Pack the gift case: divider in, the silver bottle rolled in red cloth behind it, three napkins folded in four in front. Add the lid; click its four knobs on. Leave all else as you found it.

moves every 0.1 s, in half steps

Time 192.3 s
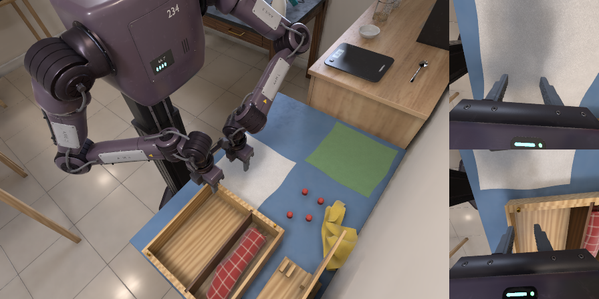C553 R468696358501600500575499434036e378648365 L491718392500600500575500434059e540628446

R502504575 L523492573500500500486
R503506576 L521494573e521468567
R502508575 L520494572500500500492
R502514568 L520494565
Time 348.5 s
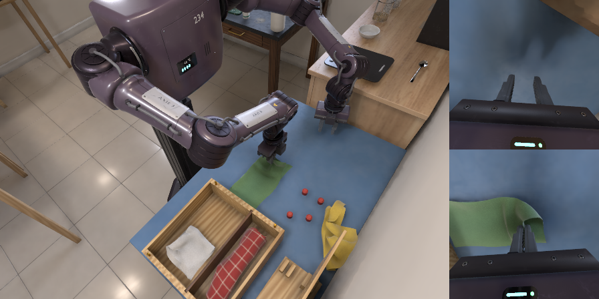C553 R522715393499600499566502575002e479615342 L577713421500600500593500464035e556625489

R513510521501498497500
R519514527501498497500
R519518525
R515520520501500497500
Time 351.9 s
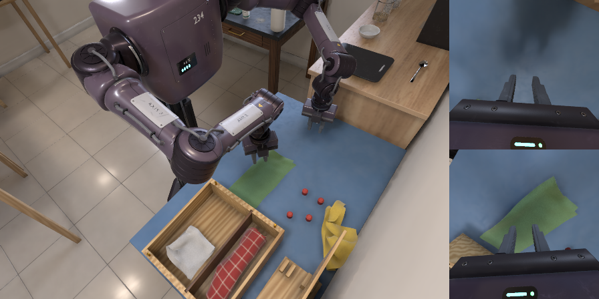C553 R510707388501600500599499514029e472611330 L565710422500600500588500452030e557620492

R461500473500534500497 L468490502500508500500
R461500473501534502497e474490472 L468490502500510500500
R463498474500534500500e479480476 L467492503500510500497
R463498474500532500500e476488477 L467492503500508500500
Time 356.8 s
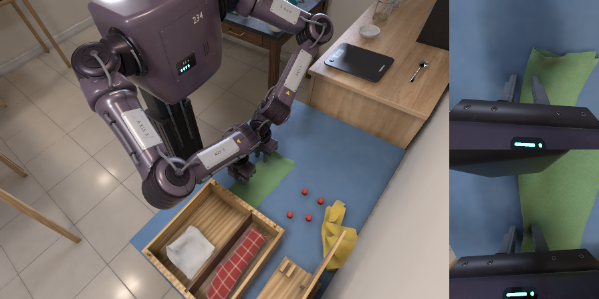C553 R492725380500600500575500434026e456623323 L514725403501600500575499434021e559627455

R495502504500500500486 L495502504500500500491
R493502505 L493502505
R491502506501500502496 L492504507502500499496
R491500506
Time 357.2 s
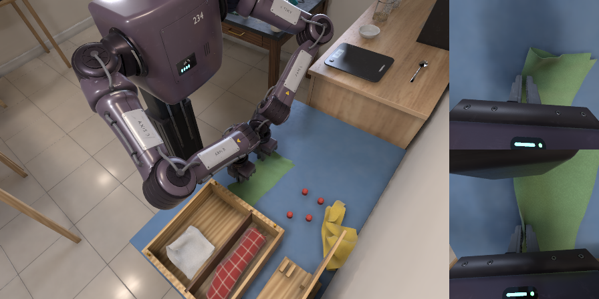C553 R492725380500600500575500434006e457623323 L513725403501600500575499434007e559628455

R493502503500500500495 L493504505501500502495
R494502502 L493504505
hold
R496502502
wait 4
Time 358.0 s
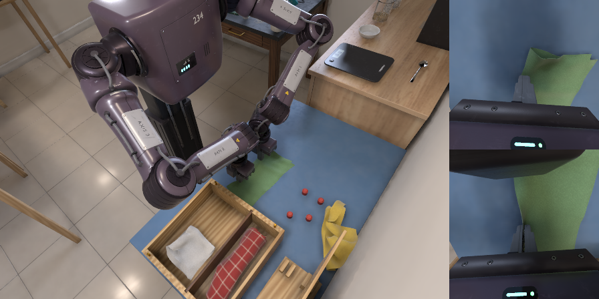C553 R492725380500600500575499434002e456623323 L513725403501600499576499434000e559628455

L497498503
L495496504502500499508
L496492502
L498488501499502498524
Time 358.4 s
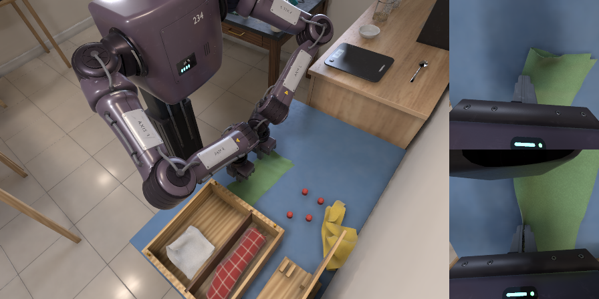C553 R492725380500600500575499434002e456623323 L512724404501600500575499434006e559628455

L500488500497502497500
L500492500497500497517
L500496500497500497500
L499500498
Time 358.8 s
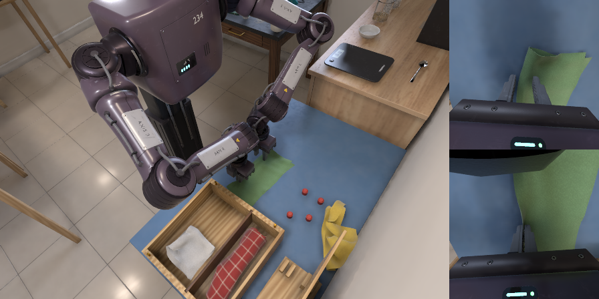C553 R492725380500600500575499434002e456623323 L513723404503600498575496434030e559627455

hold
hold
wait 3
L498502501499500498500
L498504501
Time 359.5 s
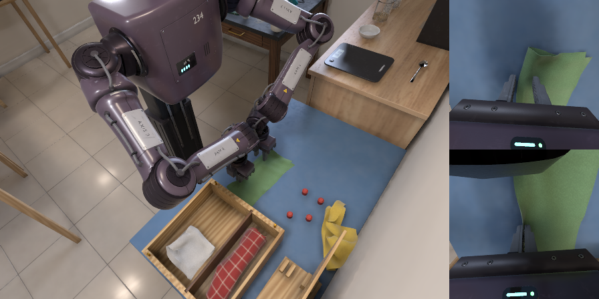C553 R492725380500600500575500434002e456623323 L513724404504600497575495434030e559627455

L498506501497500499500
L498506501
L497504503
hold
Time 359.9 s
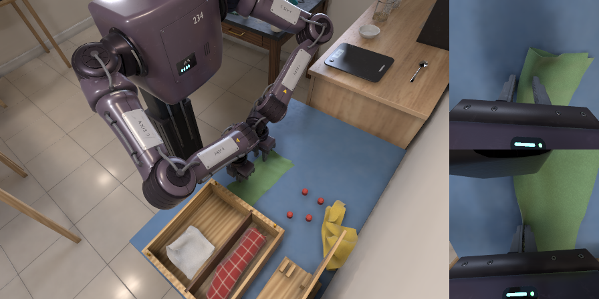C553 R492725380500600500575499434002e456623323 L513725404504600496575495434030e559628456

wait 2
L500500500
L500502500
L498504501
L498504501
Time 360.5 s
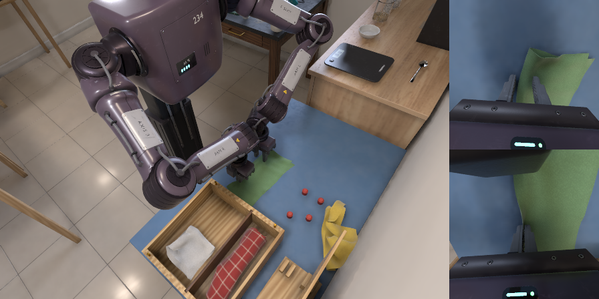C553 R492725380500600500575500434002e456623323 L513725404504600496575495434030e559628456

L497504499
L497506499
L497504499499500498495
hold
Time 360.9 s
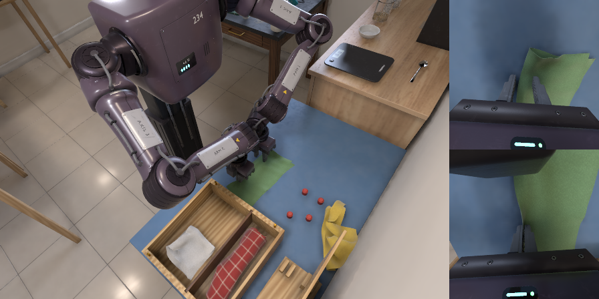C553 R492725381500600500575499434002e456623323 L513725404504600497575495434030e559628456

L499504498497500499490
hold
L499504498497500497485
hold
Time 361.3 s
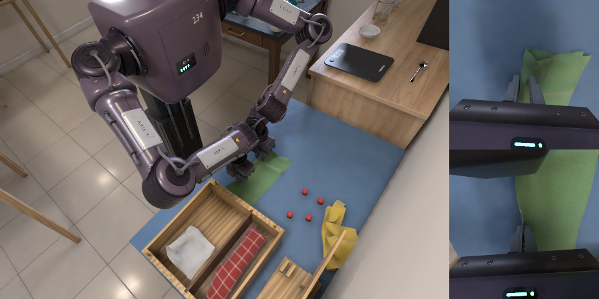C553 R491725381500600500575499434002e456623323 L513725404505600496575494434017e559628456

L501502497499500498494
L503502497
L501504497497500497496
L502504499
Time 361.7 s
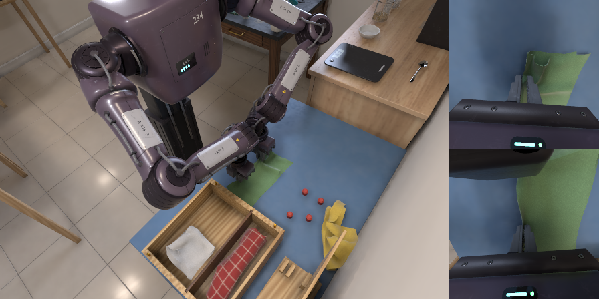C553 R491725381500600500575500434002e456623323 L513725403506600494575492434008e559628456

hold
hold
L500502500499500498500
hold
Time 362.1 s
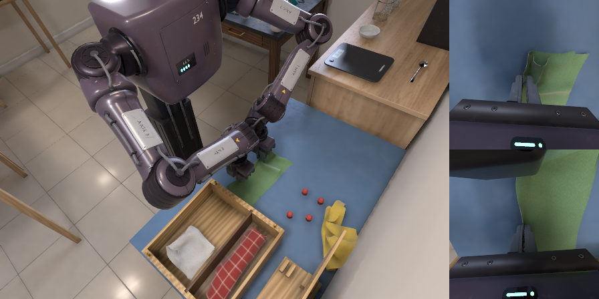C553 R491725381500600500575500434002e456623323 L513725403507600494574491434008e559628456

hold
L501504502
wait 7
L498504501e493514509
Le482534529
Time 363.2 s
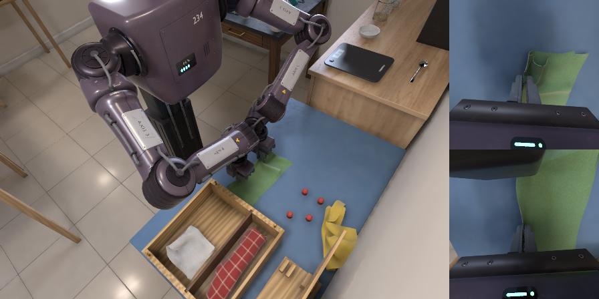C553 R491725381500600500575500434002e456623323 L513725403507600494574491434008e558629457

Le473544541
Le468546543
L500504500500498500495e463546543
Le461546542
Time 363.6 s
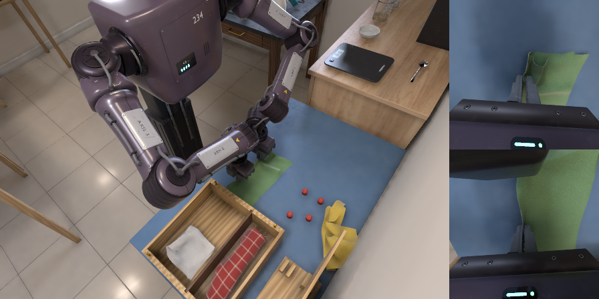C553 R491725381500600500575500434002e456623323 L513725403507600494575491434007e552639466

Le457544539
Le456542535
Le453540532
Le448538532
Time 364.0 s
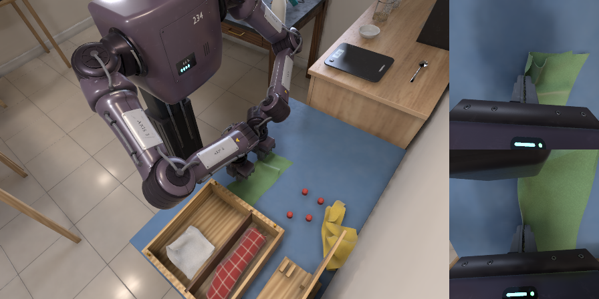C553 R491725381500600500575500434002e456623323 L513725403506600494575491434002e542648474

Le443536530
Le441534526
Le438532523
Le435530522
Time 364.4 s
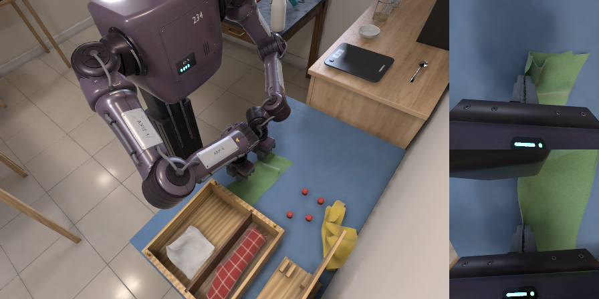C553 R491725381500600500575500434002e456623323 L513725403506600494575491434002e529656480

Le435526520
Le436522517
Le438518517
Le442514517
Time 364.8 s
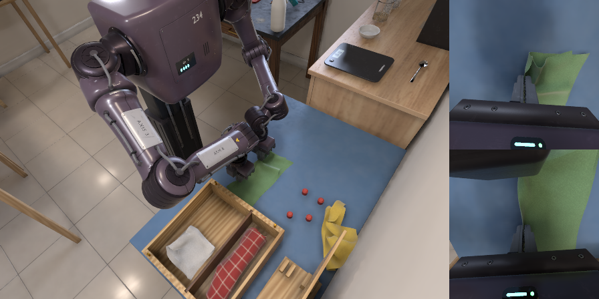C553 R491725381500600500575500434002e456623323 L513725403506600494575491434002e514661484

L501504502e451508518
Le459504517
Le468500517
L501502502e474498515
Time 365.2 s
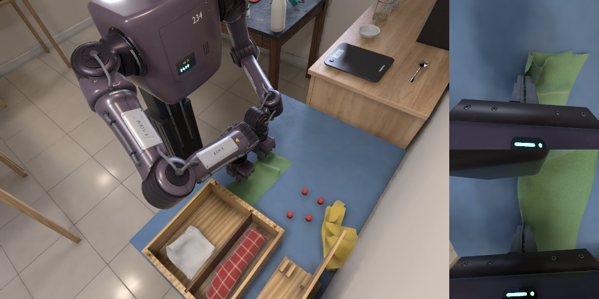C553 R491725381500600500575500434002e456623323 L513725403506600494575491434002e503662487

R498498501 L499500503e479500506
R498494501 L499494503502500499500e474504493
R499486498499500498500 L498484501503500503500e451508479
R499478498498500496500 L496476502503500503500e429508468
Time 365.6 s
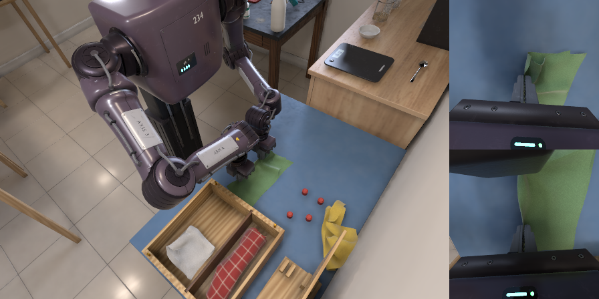C553 R492723380501600500575499434002e456623323 L513723403505600495575493434002e495663487

R501472497497502497500 L497472503503498503500e427506469
R503466497494502496500 L499468503
R505460496493500494500 L504460498498500496500
R507454495494500491500 L507454495497500493500
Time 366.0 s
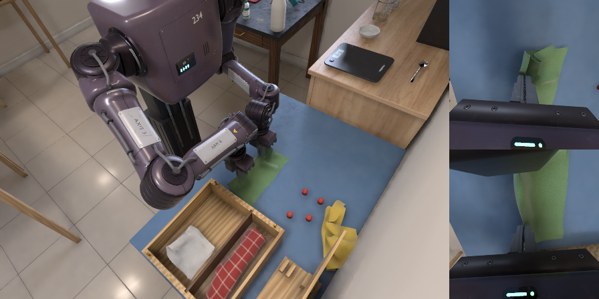C553 R493715379505600496575493434002e457619322 L514715403506600495575492434002e481663481

R508450493493500492500 L509450494494500491500
R509448490490500491500e523458497 L510448492492500490500e491498504
R510450492488500487500e533444502 L510450492490500487500e515500522
R511450491486500486500e535442507 L511450491487500484500e535500529
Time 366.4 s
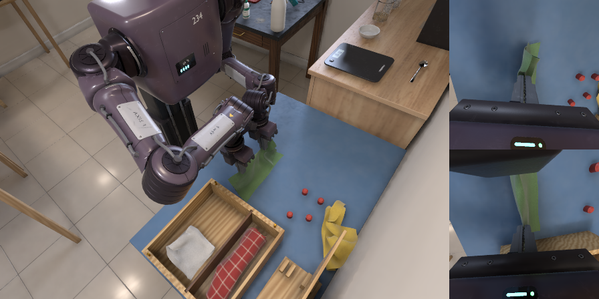C553 R495704377514598488573482435002e461610321 L516704401514598489574482435002e479663483

R513450490485500484500e537440511 L513450490484500483500
R513452488484500481500e537442517 L513452488484500483500
R511454489484500481500e539444527 L513454488484500481500
R509458490485500484500e538446530 L509458490484500483500
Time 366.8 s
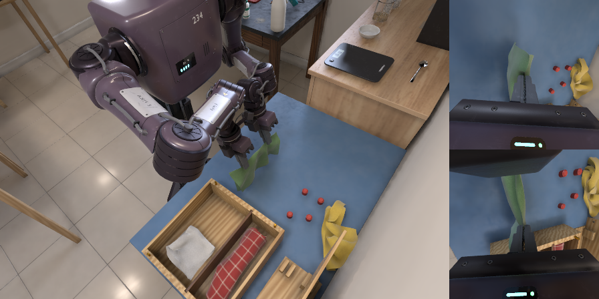C553 R498693375527593477570464438002e469597325 L519693398528593477570463439002e492662489

R508470493489500489500e530456527 L506470493489500489500
R505480496493500492500e521472520 L503482497493500494500e523496504
Re510488509 L497490499e533484506
Le520488503
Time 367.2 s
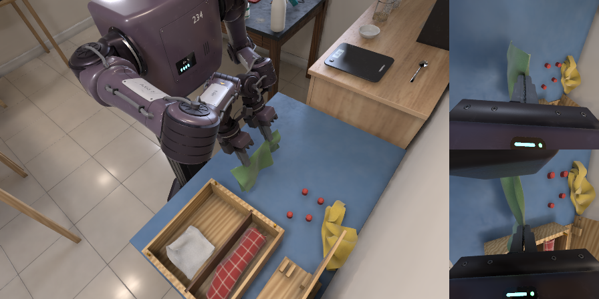C553 R499690374532591473568458440002e474590329 L520690397532591472568458441002e500661491

hold
hold
hold
hold
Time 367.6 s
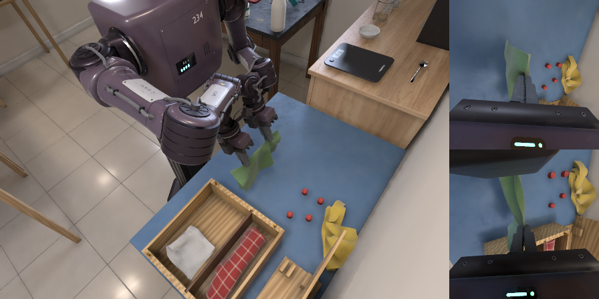C553 R499690374532591473568458440002e474591329 L520690397532591473569458440002e500661491

hold
hold
hold
hold
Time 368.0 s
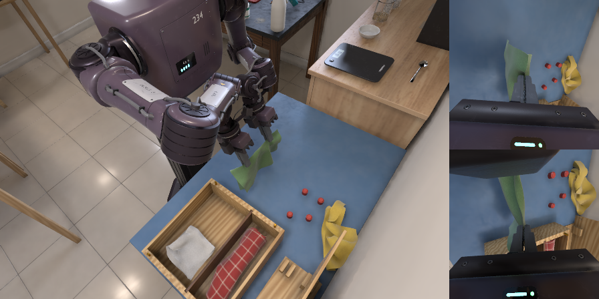C553 R499690374532591473568458440002e474591329 L520690397532591473569458440002e500661491

hold
hold
hold
hold
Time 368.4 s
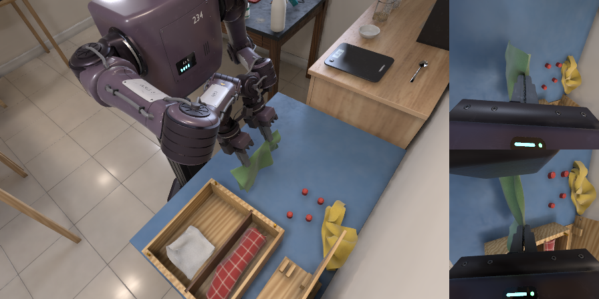C553 R499690374532591473568458440002e474591329 L520690397532591473569458440002e500661491

hold
hold
hold
hold
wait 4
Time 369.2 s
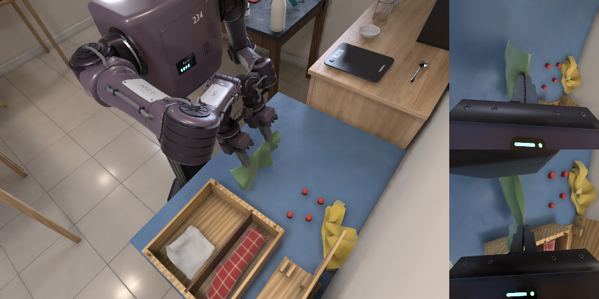C553 R499690374532591473568458440002e474591329 L520690397532591473569458440002e500661491

R501496497497500497500e507490508 L503496497498500496500
R507492491493500494500e515480516 L507492491494500491500
R516486485489500489500e522468528 L516486485488500487500
R520482481487500484500e525462535 L522482480485502484500
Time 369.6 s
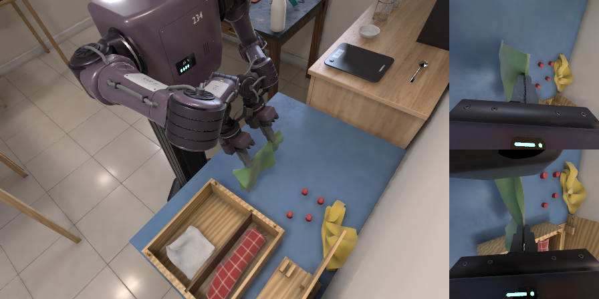C553 R502688371537587468565451442002e477586333 L523687395539586467565449443002e511660491

R522480480487496484500e522472534 L522480480486504486500
R517480484488492486500e512486519 L517482484488508487500e605456483
R509484490492486490500 L508486488493514492500e601444489
R502488495496480495500 L501488493497520497500e591440489
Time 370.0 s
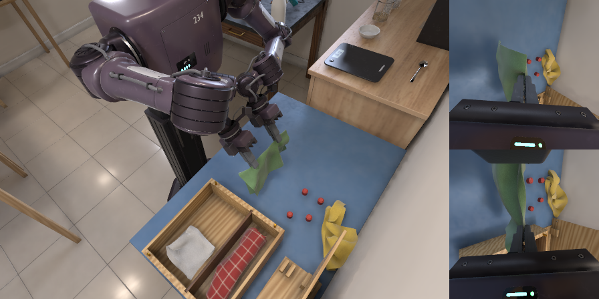C553 R506684368548581465565441452002e480582337 L526684392542580457556440443002e535650487

R499490498498478496500 L497490497497524499500e588428484
R498492501499478498500 L495492498500524500500e595410483
R498492501500478500500 L497494499503524501500e583392497
R498490501500476500500 L498492501501524502500
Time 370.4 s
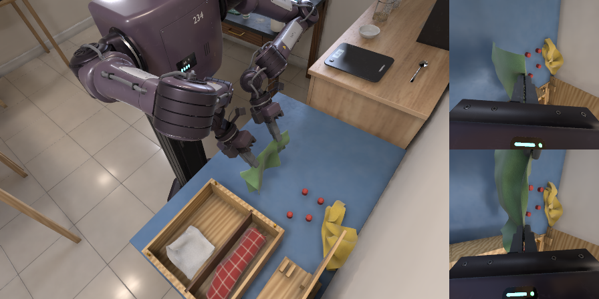C553 R506682368554580473571440464002e474577331 L526683391534580451545440433002e554631485

R497492503500474500500 L496490500500526500500e538414525
R498492505502472499500e444472458 L493488499500528500500e521442526
R498490505502472499500e434482449 L494488496498528501500e506456530
R499490503502474499500e430490451 L493488494498528501500
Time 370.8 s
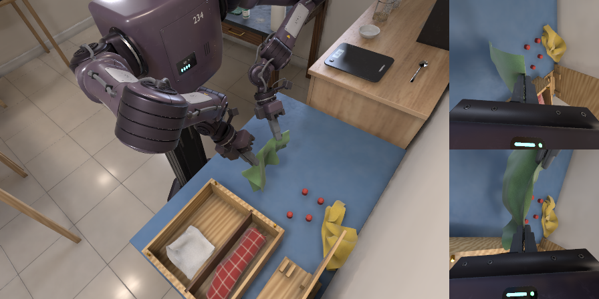C553 R506681369558580485577440479002e464572323 L526681391523580445531440426002e559616491

R499490503501474502500e433494456 L494488496499528498500
R502490504500472500500e435498462 L495490498499526498500
R500490506502472499500e437506467 L497492497500526500500
R500490506502474499500e438510469 L496492495500526500500
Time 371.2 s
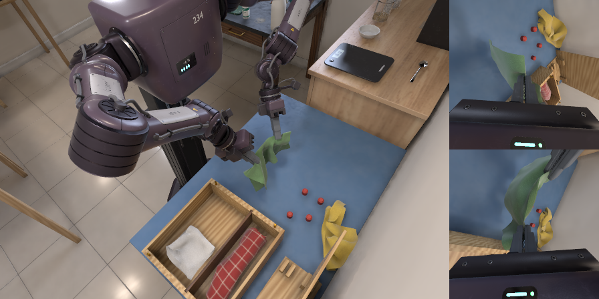C553 R507679369560580497580440495002e450572314 L525679390511580441515440421002e559611496

R500490504500474500500e442514474 L494492496500526500500
R502490506500472500500e443518476 L492490497500526500500
R503490507501472497500e447518481 L494490496500526500500
R503490507501474497500e455518486 L493492494500528500500
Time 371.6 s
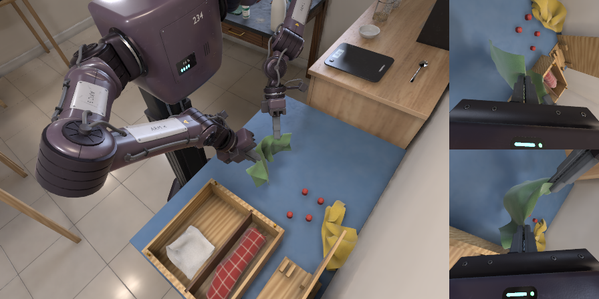C553 R508677370560580509579440512002e437575309 L524677389499580440498440420002e559608498

R503492507500474500500e463520489 L493492494500528500500
R505492507500474500500e466522490 L493490494500526500500
R505492507500474500500e468516489 L491490495500526500500
R502492506500474500500e474518493 L491492495500526500500
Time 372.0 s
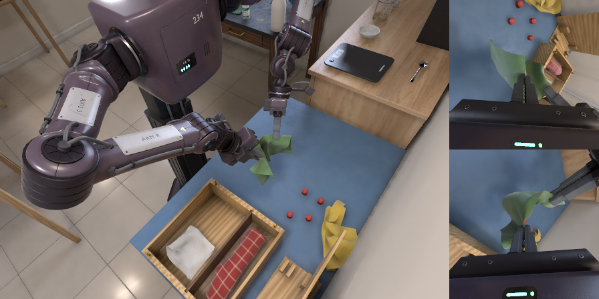C553 R509675372556580521575440528002e429580307 L523675388487580442482440422002e559606498

R502492506500474500500e476518495 L493492494500526500500
R503490507500474500500e483518496 L493490494500526500500
R506490509500474500500e495506498 L491490493500526500500
R505492511500474500500 L490492491500526500500
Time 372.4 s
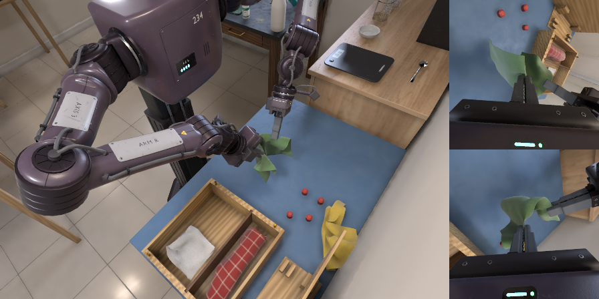C553 R510674373552580531569440540002e426583306 L522674386476580445469440426002e561606495

R506490510500474500500 L490492491500526500500
R506490510500474500500 L490490491500526500500
R506492510500474500500 L491490493500526500500
R506492509500476500500 L491492493500524500500
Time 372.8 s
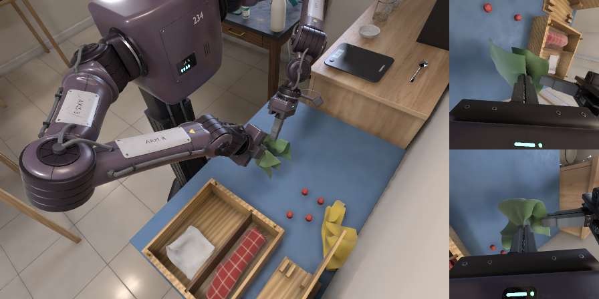C553 R512672375543580541558440555002e429581306 L520672384464580452453440435002e563606490

R505492507502480499500 L491494493500520500500
R502494506501486497500 L492494497500514500500
R500496504499492498500
hold
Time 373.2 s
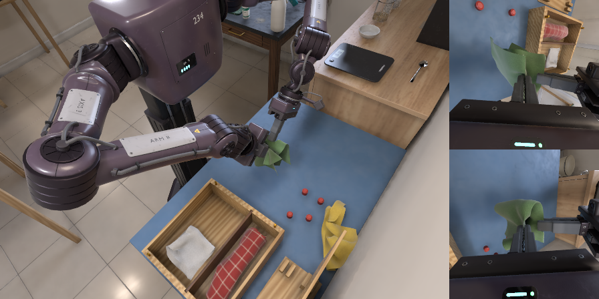C553 R513671376540580546553440560002e430580307 L519671383460580455448440439002e564606486

hold
hold
hold
hold
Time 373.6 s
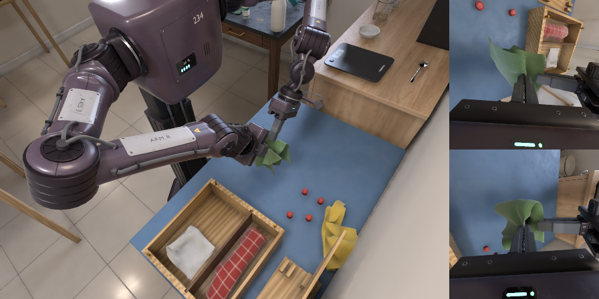C553 R513671376540580545553440560002e431580307 L519671383460580455448440439002e564606486

hold
hold
hold
hold
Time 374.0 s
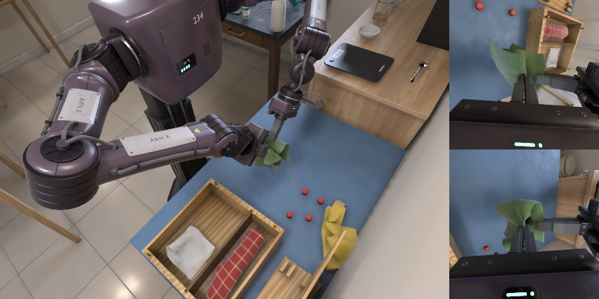C553 R513671376540580545553440560002e431580307 L519671383460580455448440439002e564606486

hold
hold
hold
hold
hold
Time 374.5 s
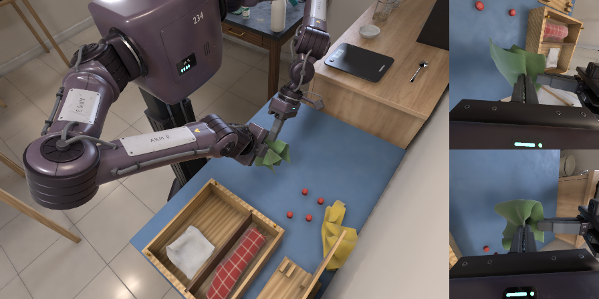C553 R513671376540580545553440560002e431580307 L519671383460580455448440439002e564606486

hold
hold
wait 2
B500497495
B501489482
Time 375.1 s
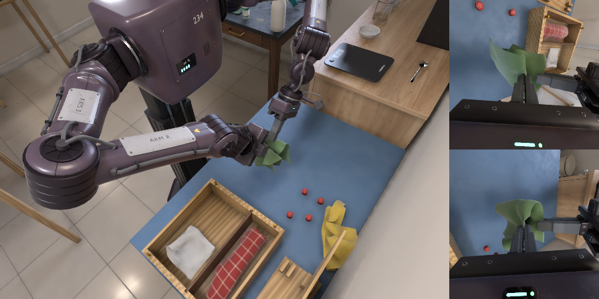C553 R513671376540580545553440560002e430580307 L519671383460580455448440440002e564606485

B503479465
B503470451
L490500489501502497500 B503464442
B504463440
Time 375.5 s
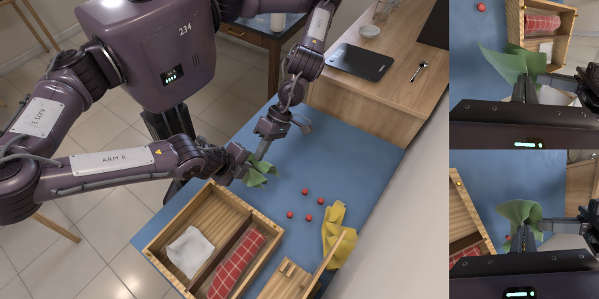C553 R500671360545580540560440553002e404580300 L507671366455580460441440446002e563607457

R496498505500500500500 B504466446
B502474458
B501484473
hold
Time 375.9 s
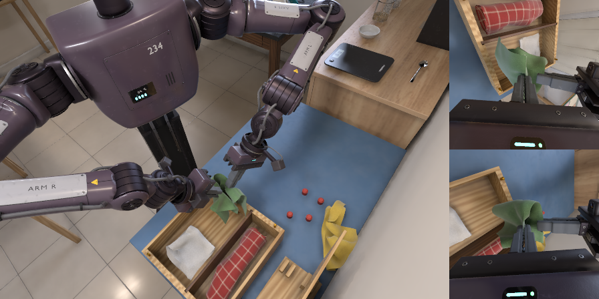C553 R477671340551579533567439543002e380580297 L484671345450580468432441457002e557606433

hold
hold
hold
hold
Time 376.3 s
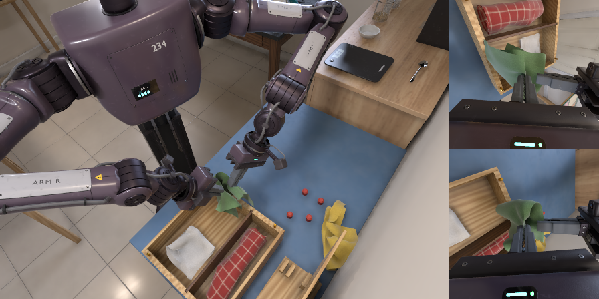C553 R479671341550580533568440543002e380580297 L487671346449580467433440457002e558606432

hold
hold
hold
hold
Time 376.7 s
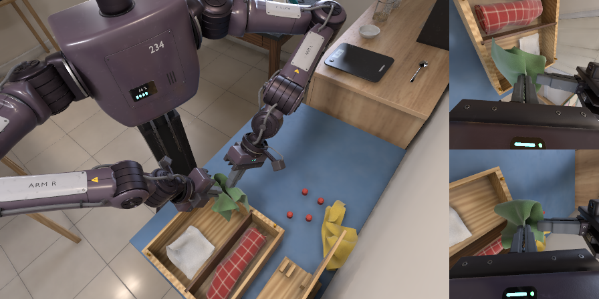C553 R478671341551580533567440543002e380580297 L485671345450580468433440457002e557606432

hold
hold
hold
hold
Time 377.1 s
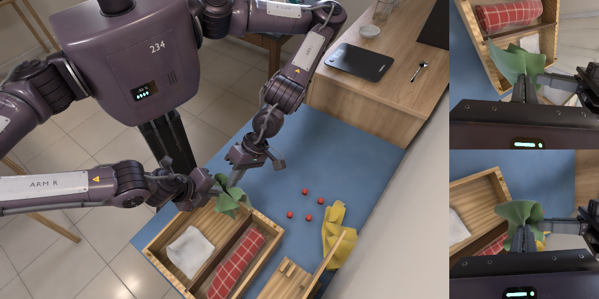C553 R478671341551580533567440543002e380580297 L486671345450580467433440457002e557606432

hold
hold
hold
hold
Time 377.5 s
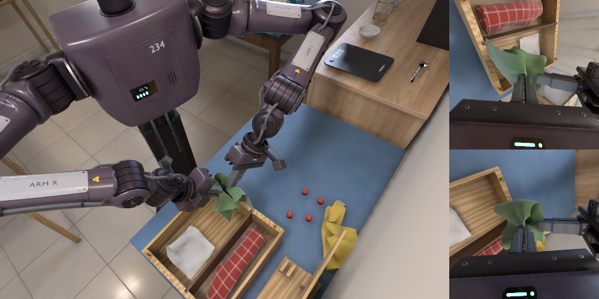C553 R478671341551580533567440543002e380580297 L486671345450580467433440457002e557606432

hold
hold
hold
hold
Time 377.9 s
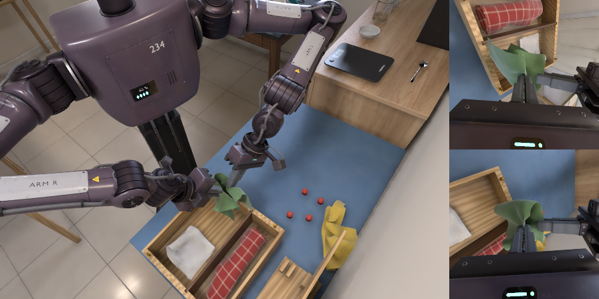C553 R478671341551580533567440543002e380580297 L486671345450580468433440457002e557606432

hold
hold
hold
hold
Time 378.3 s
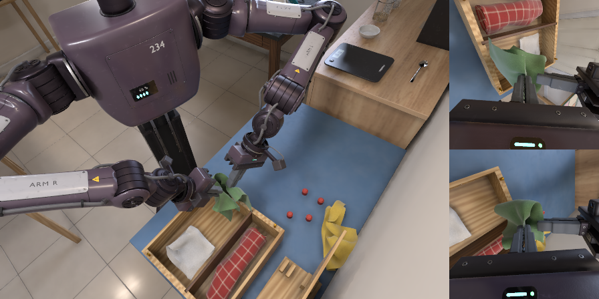C553 R478671341551580533567440543002e380580297 L486671345450580468433440457002e557606432

hold
hold
hold
hold
